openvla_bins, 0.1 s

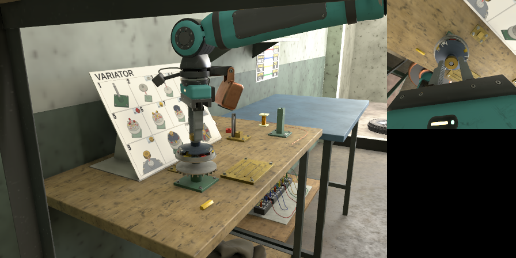R 6 11 775, 2 97 26, -26 -25 93, 34. Camera 344, -2 -97 -26

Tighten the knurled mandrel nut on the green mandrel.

128 128 128 127 87 117 78
